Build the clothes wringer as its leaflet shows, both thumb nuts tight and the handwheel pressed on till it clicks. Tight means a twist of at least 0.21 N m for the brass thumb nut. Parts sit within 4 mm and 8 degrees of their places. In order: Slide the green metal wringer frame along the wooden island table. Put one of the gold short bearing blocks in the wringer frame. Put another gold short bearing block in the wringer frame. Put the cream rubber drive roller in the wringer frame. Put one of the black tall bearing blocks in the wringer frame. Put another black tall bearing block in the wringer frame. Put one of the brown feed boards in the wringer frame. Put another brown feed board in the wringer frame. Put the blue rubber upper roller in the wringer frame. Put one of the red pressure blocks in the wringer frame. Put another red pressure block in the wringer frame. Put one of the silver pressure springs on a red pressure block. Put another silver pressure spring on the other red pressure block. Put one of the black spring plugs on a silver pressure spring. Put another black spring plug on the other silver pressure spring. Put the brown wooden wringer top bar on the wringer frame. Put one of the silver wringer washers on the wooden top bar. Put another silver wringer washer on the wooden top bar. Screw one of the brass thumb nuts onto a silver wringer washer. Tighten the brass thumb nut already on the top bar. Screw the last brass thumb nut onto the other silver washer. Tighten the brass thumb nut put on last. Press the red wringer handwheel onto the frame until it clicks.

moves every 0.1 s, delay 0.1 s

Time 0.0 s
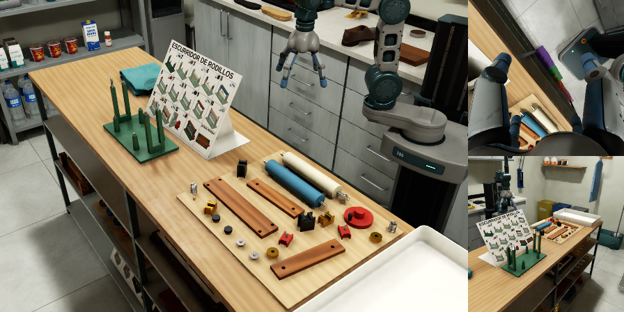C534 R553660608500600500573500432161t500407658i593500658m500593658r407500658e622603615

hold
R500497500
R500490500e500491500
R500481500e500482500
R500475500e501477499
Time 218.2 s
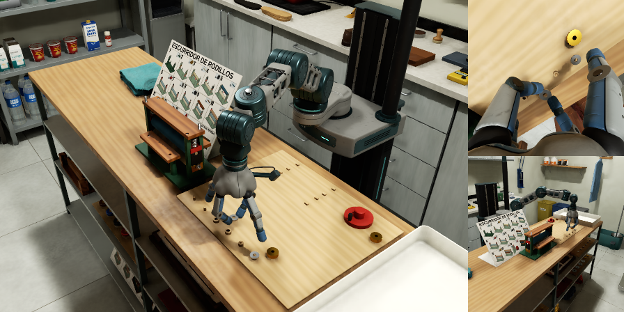C534 R496693471498600497425496434018t500480656i602500654m500518655r400500654e532619536

R473457544498508501500
R472458545498508502500
R472460547497509502500e495477539
R471465548497510502500e495481539
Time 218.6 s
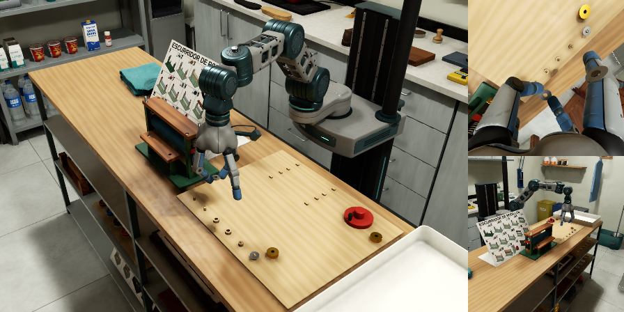C534 R484674490495600493418492444018t500480656i597500656m500518655r402500655e530606552

R468472551498511502500e495485536
R466480553499511502500
R466487555500512501500
R465493557500512500500
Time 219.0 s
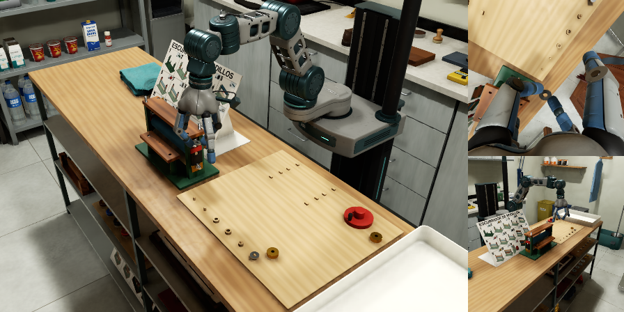C534 R470662511490599491411487457018t500480656i597500656m500518655r402500656e528599568

R464498556500512500500
R464500556500513500500
R465500556501513500500
R465499557501512500500
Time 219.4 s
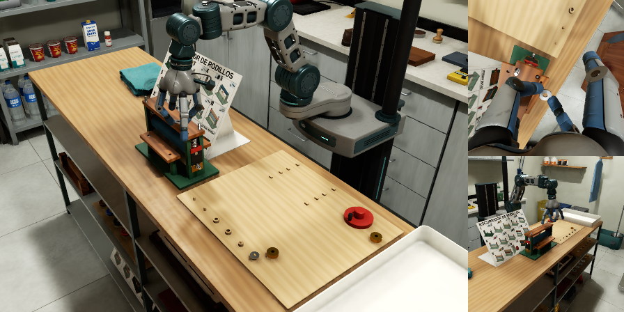C534 R455660535488599492404487475018t500481656i597500656m500518655r402500656e523597579

R464500556500512500500
R464500557500513500500
R464500557500512500500
R467500553501511499500
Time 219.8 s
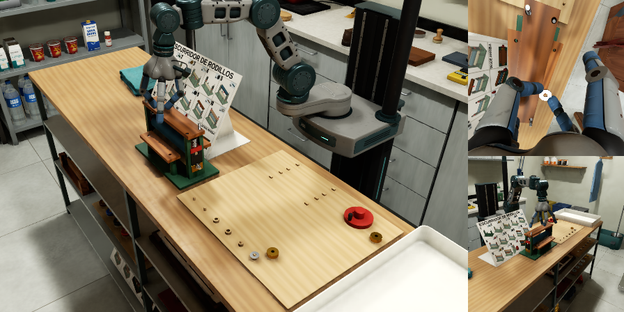C534 R440660559487599495401487493018t500481656i597500656m500518655r403500656e515599589

R469500548502510495500
R475502536503508492500
R483506523503505491500
R492508511502502493500
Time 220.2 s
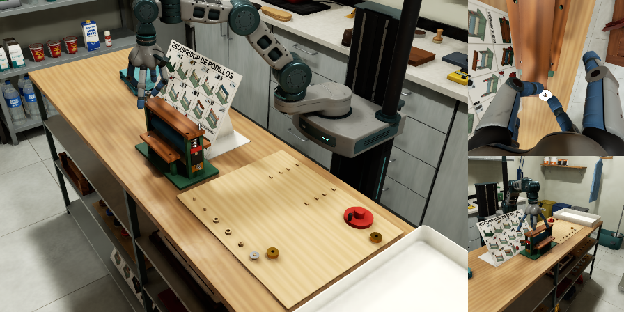C534 R427660579494600499400494507018t500481656i597500656m500518655r403500656e500607596

R498508503
R500506500
R501503499
hold
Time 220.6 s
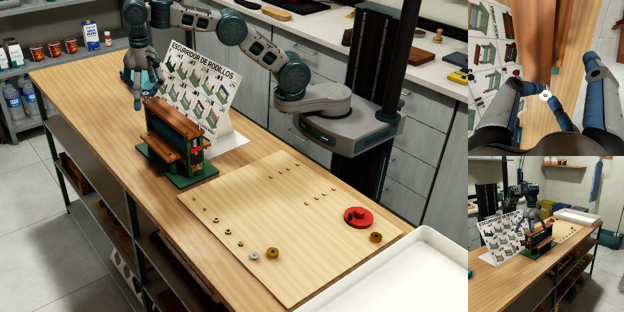C534 R425663583500600500400500509018t500481656i597500656m500518655r403500656e494614596

hold
hold
hold
R499501499
R499502498
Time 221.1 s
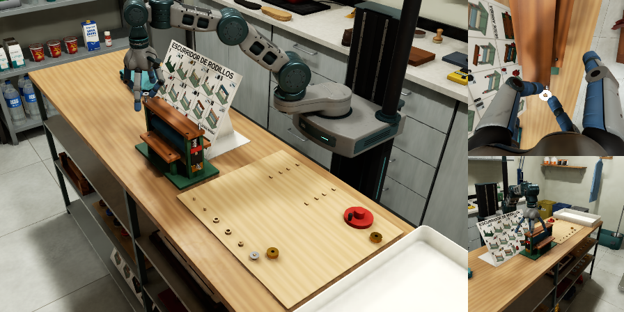C534 R425664582500600500400500508018t500481656i597500656m500518655r403500656e494614596

R499503498
R500504499
R500505500
R500505500
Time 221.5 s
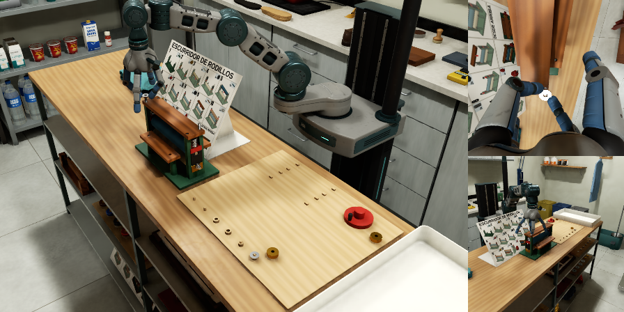C534 R425665582500600500400500508018t500481656i597500656m500518655r403500656e494614596

R500505500
R500505500
R500504500
hold
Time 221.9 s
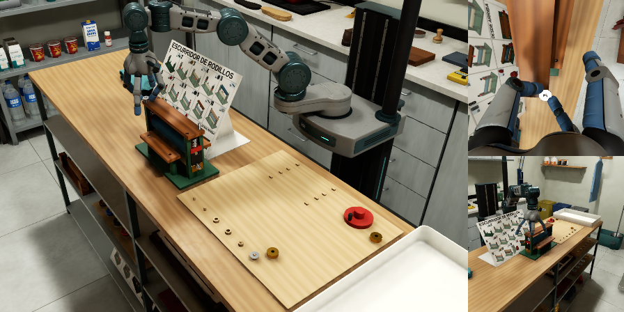C534 R425667582500600500400500508018t500481656i597500656m500518655r403500656e494614596

hold
hold
Rt500503499m500497499
Rt500499500m500499500
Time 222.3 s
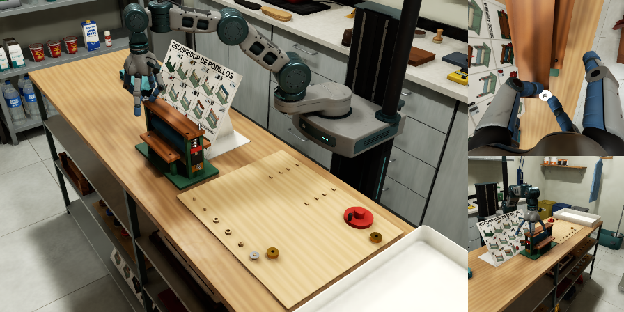C534 R425668582500600500400500508018t500481656i597500656m500518655r403500656e494614596

Rt500498500m500502500
Rt500496500m500504500
Rt500496500m500505500
Rt500496500i505500498r495500498
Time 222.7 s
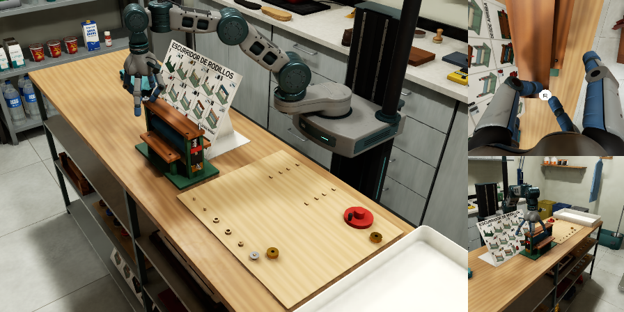C534 R425668582500600500400500508023t500478656i597500656m500520655r403500656e494614596

Rt500496501i515500492m500505501r485500491
Rt500497501i515500491m500505501r482500489
R500493500t500497501i514500491m500504501r483500488
R501480498499500501500i511500491m500503501r488500492
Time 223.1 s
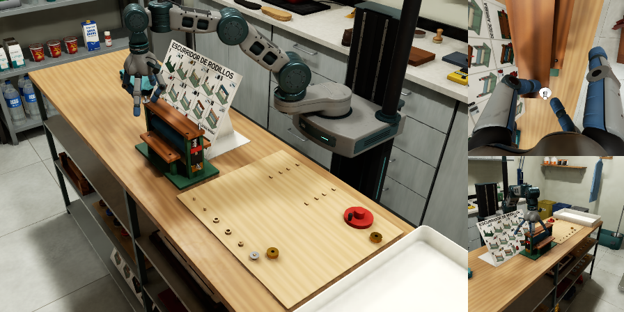C534 R425668582500600500400500508033t500474657i608500650m500526656r391500649e494614596

R507476490499499505500i510500492r492500494
R516485476498498509500i508500493r495500496
R524494466497498511500
R529498458497499508500
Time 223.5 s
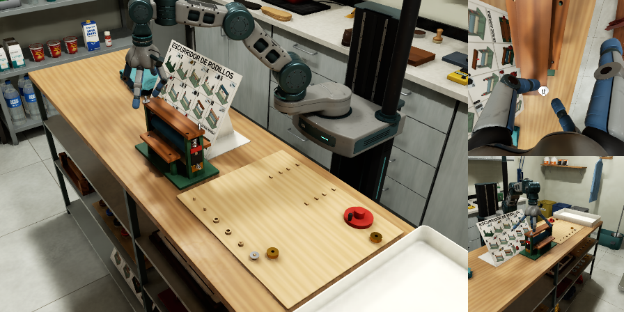C534 R427661577493600498400493507038t500471657i621500641m500528657r378500640e501607594

R533499450497502503500i502500499r499500499
R536500445498504500500
R537500443498505498500
R537499443498506498500
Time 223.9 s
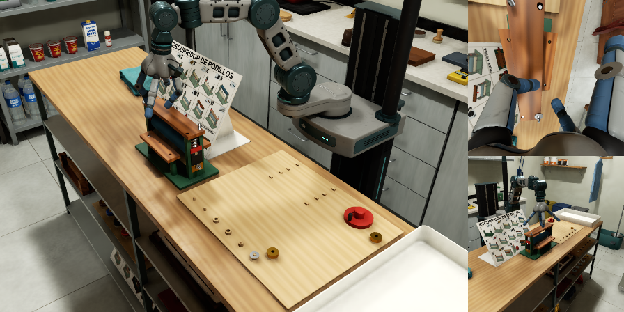C534 R441660557486599494401486510038t500471657i624500638m500528657r377500639e517598586

R536500444498506498500
R536500444498505498500
R536500444498505498500
R536500444498505498500
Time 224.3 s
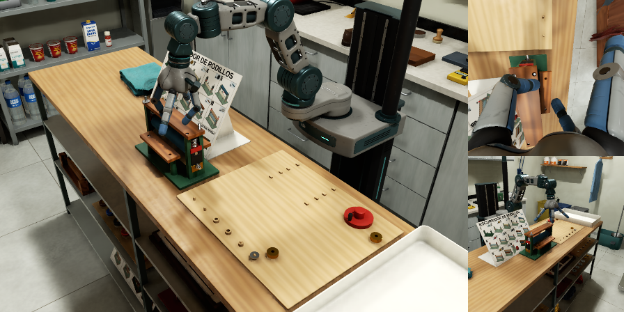C534 R457660532488599493402489519038t500471657i624500638m500528657r376500639e525597576

R536501444498505499500
R536504444498504499500
R536509445498505499500
R534517446498506498500
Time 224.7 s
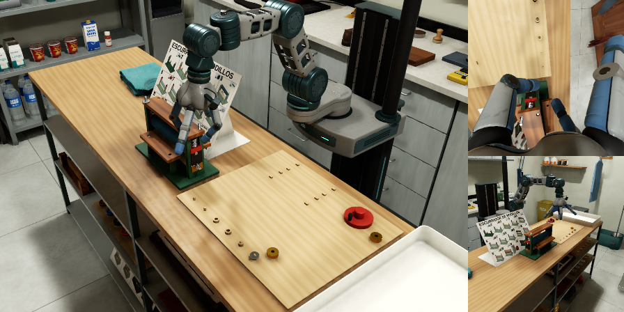C534 R472661508489599491404492526038t500471657i624500638m500528657r376500639e531598564

R533523447499507497500
R532528449500508497500
R531532451501508497500
R530536453500509497500
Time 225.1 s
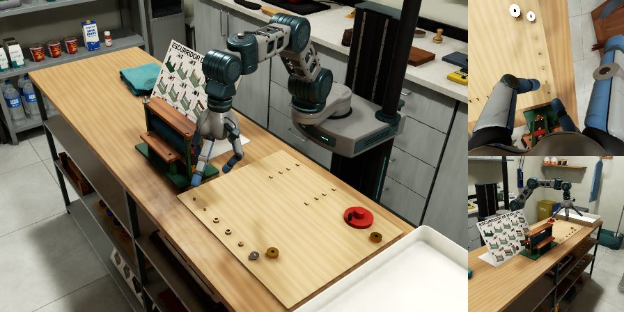C534 R487670486492599492407496537038t500471657i624500638m500528657r376500639e535605550

R529538454499510498500
R529538454499510499500
R530538454498510499500
R527537458498509499500
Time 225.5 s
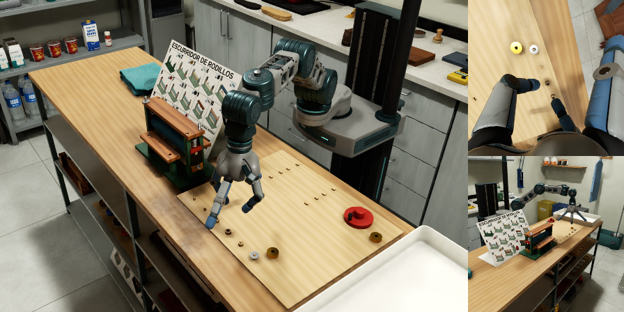C534 R500686466495600493413499550038t500471657i624500638m500528657r376500639e538617534

R522532464499506499500
R514525476500502499500
R506518488
R500510496500500500500
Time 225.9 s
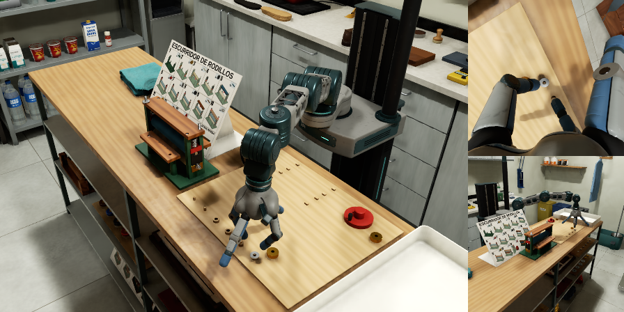C534 R510700451496600494418500558038t500471657i624500638m500528657r376500639e542635521

R499504499
hold
R500500500
hold
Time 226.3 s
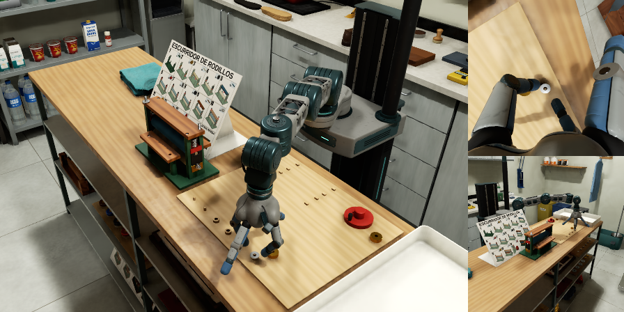C534 R511702450496600494418500558038t500471657i624500638m500528657r376500639e542639520

hold
R500509500501499500500
R500517500
R500518500
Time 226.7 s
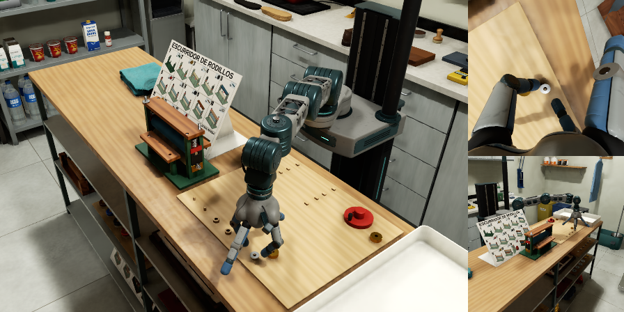C534 R511704450496600494418500557038t500471657i624500638m500528657r376500639e542640520

R500513501
R500506500
hold
R500501500
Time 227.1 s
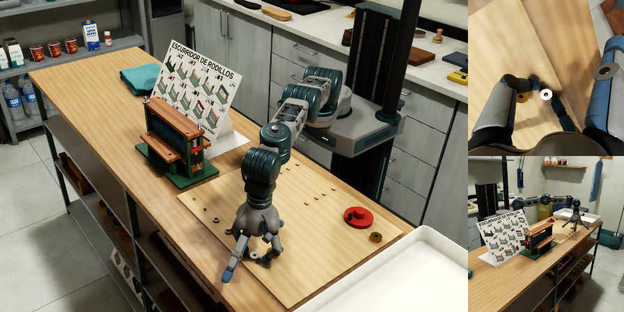C534 R511709450496600494418500557038t500472657i624500638m500528657r376500639e542641520

hold
Rt500499501m500501501
Rt500504501m500495501
Rt500501500m500499500
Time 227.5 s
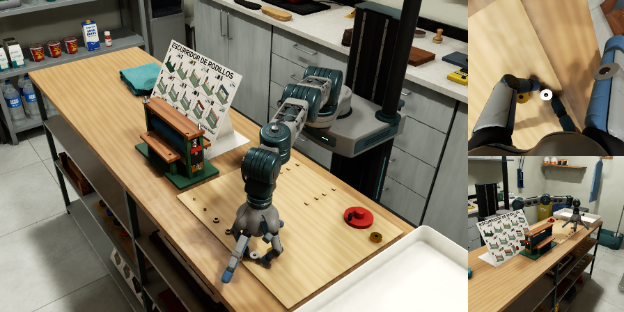C534 R511709450496600494418500557037t500472657i624500638m500528657r376500639e542641520

Rt500505498i499500501m500493497r501500501
Rt500508497i495500504m500488495r504500504
Rt500509497i493500506m500487495r507500506
Ri493500506r507500506
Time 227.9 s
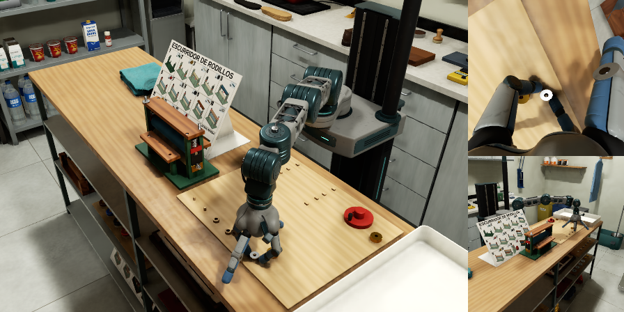C534 R511710450496600495418500557021t500479655i621500641m500519655r379500641e542641520

Ri493500505r507500506
Ri493500505m500495498r507500505
Ri493500505r506500504
R500498500i493500505r505500503
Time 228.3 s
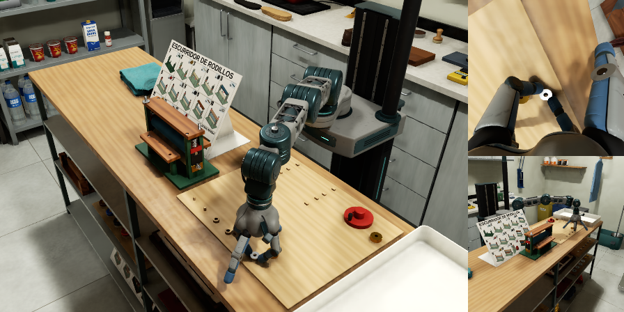C534 R511710450496600495418500557019t500480655i613500647m500518654r387500648e542641520

R499487502i493500505r507500504
R497475507499500501500i493500504r507500504
R491468522499501500500i496500502r507500504
R484466537501501499500r507500504
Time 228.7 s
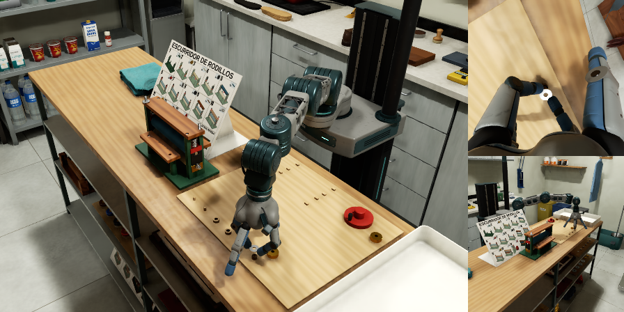C534 R510703452495600494418500557019t500480655i604500653m500518654r395500652e542636521

R479466547i497500501
R479467550501499500500i496500502r504500502
R479468552i496500502
R478468552i496500502
